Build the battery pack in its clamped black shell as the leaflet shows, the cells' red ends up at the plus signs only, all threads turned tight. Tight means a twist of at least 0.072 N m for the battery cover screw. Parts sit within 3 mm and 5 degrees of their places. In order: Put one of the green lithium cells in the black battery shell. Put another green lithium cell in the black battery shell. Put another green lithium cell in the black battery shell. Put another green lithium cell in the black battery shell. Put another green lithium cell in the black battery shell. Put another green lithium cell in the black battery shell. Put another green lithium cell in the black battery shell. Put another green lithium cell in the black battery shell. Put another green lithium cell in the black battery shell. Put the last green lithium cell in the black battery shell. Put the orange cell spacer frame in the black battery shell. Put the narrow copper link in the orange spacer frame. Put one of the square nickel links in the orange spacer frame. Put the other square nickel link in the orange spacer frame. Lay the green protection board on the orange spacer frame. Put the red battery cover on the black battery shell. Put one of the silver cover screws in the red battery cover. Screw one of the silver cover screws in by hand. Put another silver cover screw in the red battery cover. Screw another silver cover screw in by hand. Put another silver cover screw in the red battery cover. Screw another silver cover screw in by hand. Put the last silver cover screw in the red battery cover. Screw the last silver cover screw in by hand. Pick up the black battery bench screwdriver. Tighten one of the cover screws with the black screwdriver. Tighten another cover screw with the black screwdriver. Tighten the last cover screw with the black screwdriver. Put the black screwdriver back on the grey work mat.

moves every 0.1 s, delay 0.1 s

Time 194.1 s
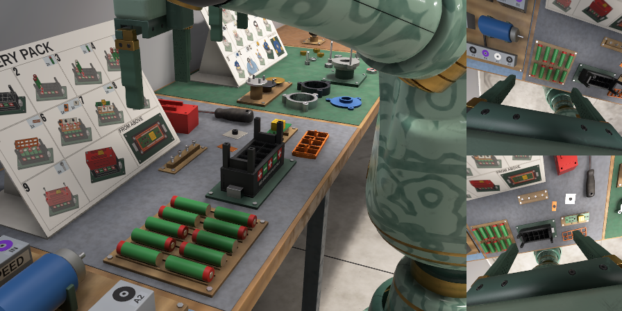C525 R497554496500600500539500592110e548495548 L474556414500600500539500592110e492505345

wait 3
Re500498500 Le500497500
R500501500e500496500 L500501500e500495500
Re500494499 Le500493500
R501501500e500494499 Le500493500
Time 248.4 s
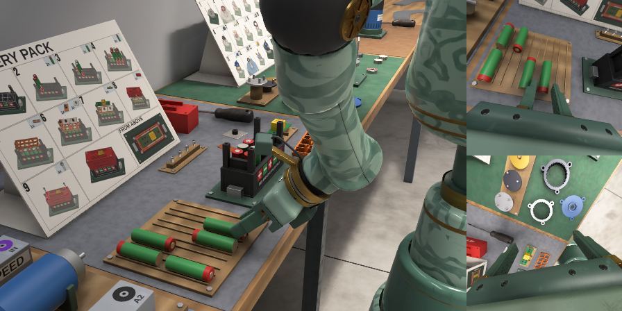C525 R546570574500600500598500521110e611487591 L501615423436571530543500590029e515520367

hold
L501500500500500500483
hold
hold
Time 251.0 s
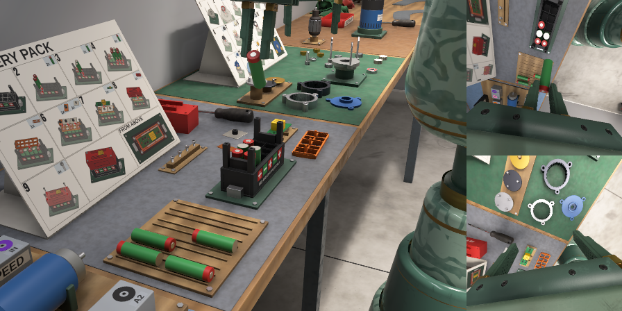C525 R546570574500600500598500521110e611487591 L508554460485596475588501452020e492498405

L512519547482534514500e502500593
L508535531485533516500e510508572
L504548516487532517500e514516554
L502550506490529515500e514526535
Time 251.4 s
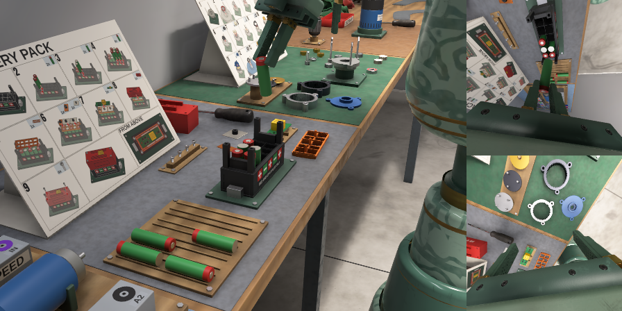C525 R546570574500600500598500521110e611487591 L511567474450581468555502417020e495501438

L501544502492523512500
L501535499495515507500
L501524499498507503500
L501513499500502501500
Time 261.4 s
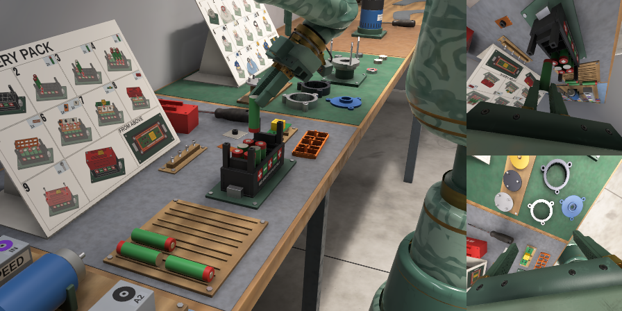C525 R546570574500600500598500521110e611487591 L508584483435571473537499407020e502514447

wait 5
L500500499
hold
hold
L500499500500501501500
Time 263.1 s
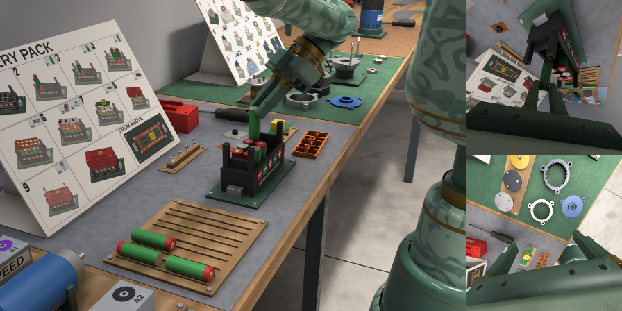C525 R546570574500600500598500521110e611487591 L508590482435571473537499407020e504521446

L501519500
L500522499
L500521499
L500517500
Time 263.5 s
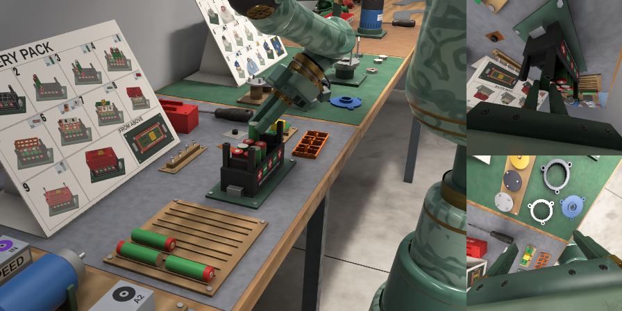C525 R546570574500600500598500521110e611487591 L508598483435571473537499407020e506526445

L501510500
hold
L501500499
hold
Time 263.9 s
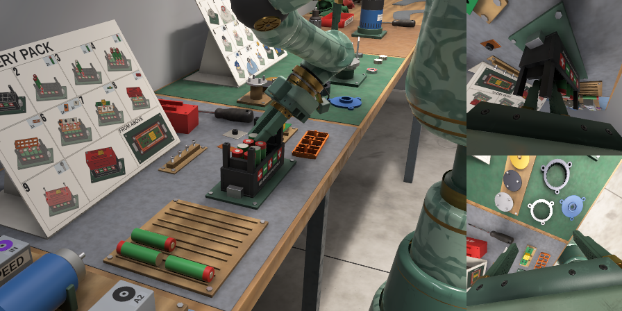C525 R546570574500600500598500521110e611487591 L508603483435571474537500407020e508529445

hold
L500500500500500500510
L500500500500500500505
hold
hold
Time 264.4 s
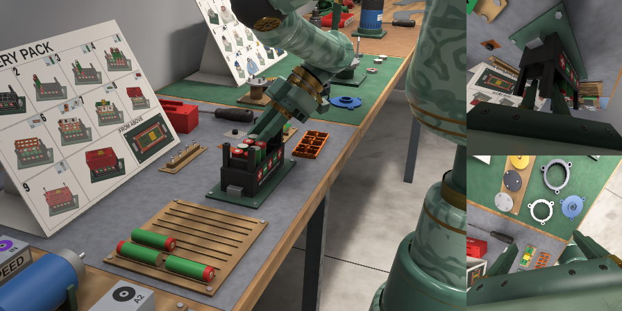C525 R546570574500600500598500521110e611487591 L508603483435571474537500407025e508529445

L501495499
L501485499
L500471500503497500500
L500454500509492500500
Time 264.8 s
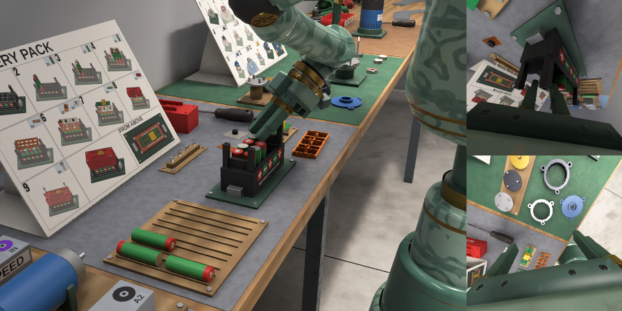C525 R546570574500600500598500521110e611487591 L508597482435571474538501408025e506525445

L499443498515486500500
L497441494520481499500e477453485
L493450485523478499504e478461469
L485465471524477499500e480473449
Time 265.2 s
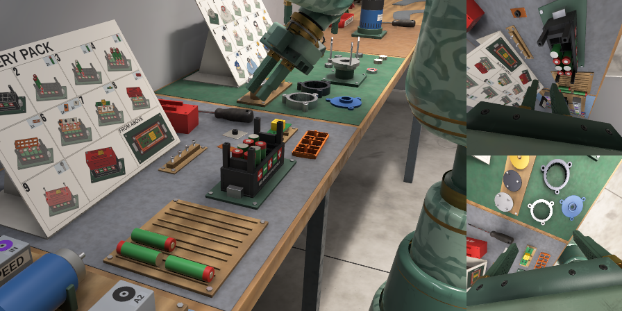C525 R546570574500600500598500521110e611487591 L507574480441578480559524423029e497508438

L478480458524477499500e485488429
L472492447524476499500e494500410
L470498442525476499500
L469499440525477499500
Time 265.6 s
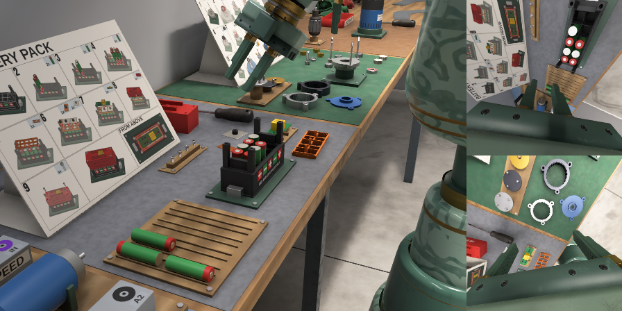C525 R546570574500600500598500521110e611487591 L498569463448584489578542454029e493505413

L469500440524477500500
L469500439524477500500
L469500439524477500500
L469499440525477499500
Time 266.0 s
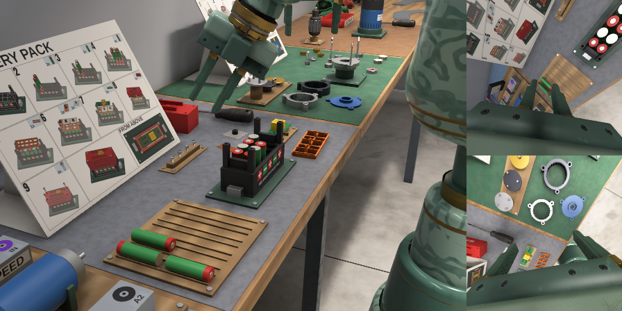C525 R546570574500600500598500521110e611487591 L483569435450586504587550505029e511500364

L470502442526477499500
L471508445527476499500
L475520453527475500500
L482535466528474500500
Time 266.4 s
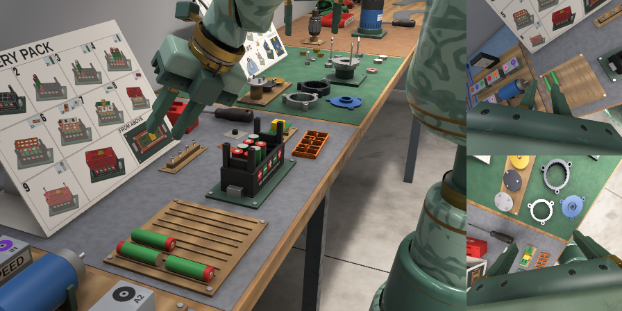C525 R546570574500600500598500521110e611487591 L471573412447582518577538552029e530490348

L490547480527476499500
L496549492523480499500
L500548499519483499500
L501544502517485499500
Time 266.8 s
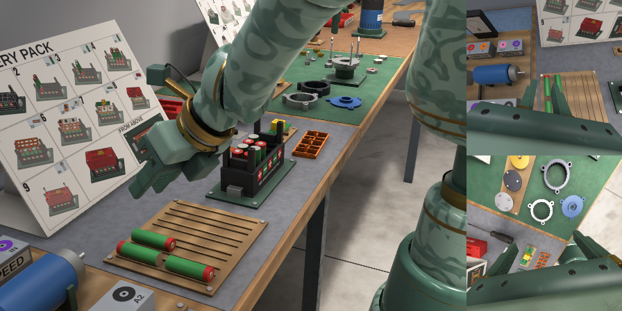C525 R546570574500600500598500521110e611487591 L468593406440575527556515581029e525496352

L502542502515486499500
L502534502512490500500
L501524502507495500500
L501513501
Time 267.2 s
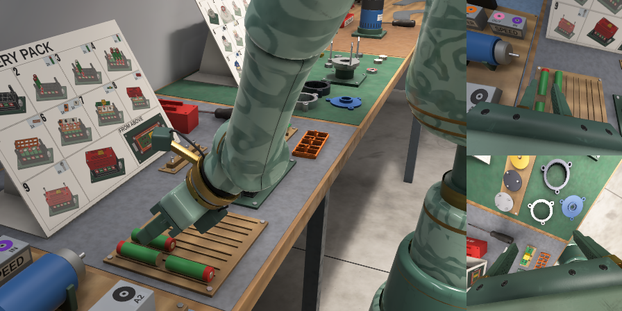C525 R546570574500600500598500521110e611487591 L469606407437571531544501590029e518503358

hold
L500500500500499500500
hold
hold
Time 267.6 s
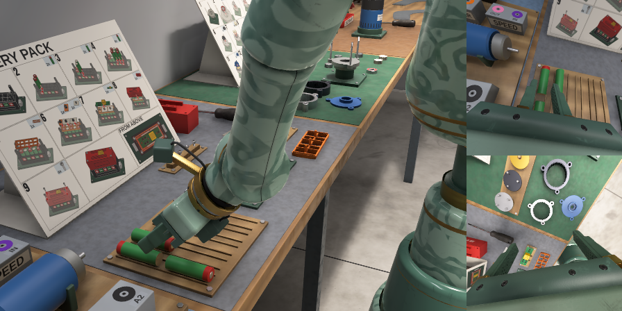C525 R546570574500600500598500521110e611487591 L469609407436571531543500590029e517505360

hold
L500507500
L500514500
L500516501
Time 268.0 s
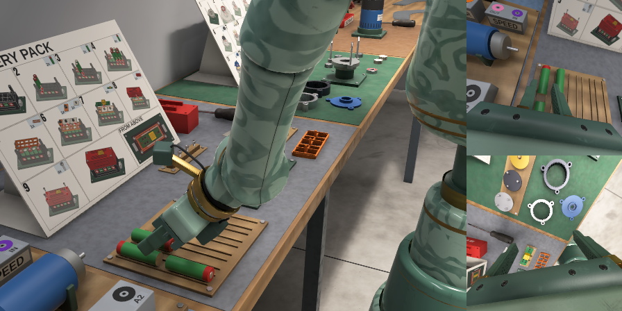C525 R546570574500600500598500521110e611487591 L469611407436571531543500590029e516508361

L500514500
L501509500
hold
hold
